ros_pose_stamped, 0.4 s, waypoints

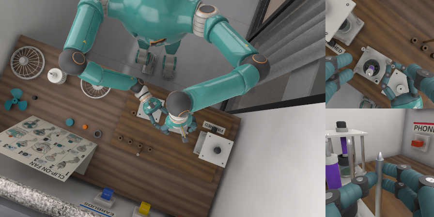R 552 158 155, 68 73 -7, 73 -68 7, 3, tips 0 -11 144, 12 10 146, -12 8 146. L 553 204 316, 31 14 -94, 40 -91 0, 71, tips 0 45 146, 12 -44 147, -12 -43 146. Base. Camera 542 138 1086, -7 -1 -100, -20 98 0
right_pose: {position: {x: 0.5517, y: 0.1578, z: 0.1550}, orientation: {x: -0.658, y: -0.317, z: -0.636, w: 0.249}}
right_gripper: {position: 0.0028}
right_thumb: {thumb_x: 0.0000, thumb_y: -0.0106, thumb_z: 0.1443}
right_index: {index_x: 0.0115, index_y: 0.0103, index_z: 0.1458}
right_middle: {middle_x: -0.0115, middle_y: 0.0084, middle_z: 0.1463}
left_pose: {position: {x: 0.5527, y: 0.2044, z: 0.3158}, orientation: {x: -0.964, y: -0.203, z: -0.168, w: 0.037}}
left_gripper: {position: 0.0715}
left_thumb: {thumb_x: 0.0000, thumb_y: 0.0452, thumb_z: 0.1457}
left_index: {index_x: 0.0115, index_y: -0.0436, index_z: 0.1466}
left_middle: {middle_x: -0.0115, middle_y: -0.0432, middle_z: 0.1465}
base: {forward: 0.0000, left: 0.0000, turn_left: 0.000}

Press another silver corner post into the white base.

right_pose: {position: {x: 0.5516, y: 0.1579, z: 0.1485}, orientation: {x: -0.664, y: -0.319, z: -0.629, w: 0.248}}
right_gripper: {position: 0.0000}
right_thumb: {thumb_x: 0.0000, thumb_y: 0.0065, thumb_z: 0.1362}
right_index: {index_x: 0.0115, index_y: -0.0027, index_z: 0.1408}
right_middle: {middle_x: -0.0115, middle_y: -0.0056, middle_z: 0.1403}
left_pose: {position: {x: 0.5538, y: 0.2050, z: 0.3155}, orientation: {x: -0.964, y: -0.203, z: -0.167, w: 0.037}}
left_gripper: {position: 0.0719}
left_thumb: {thumb_x: 0.0000, thumb_y: 0.0451, thumb_z: 0.1457}
left_index: {index_x: 0.0115, index_y: -0.0432, index_z: 0.1467}
left_middle: {middle_x: -0.0115, middle_y: -0.0427, middle_z: 0.1465}
base: {forward: 0.0001, left: 0.0001, turn_left: 0.001}
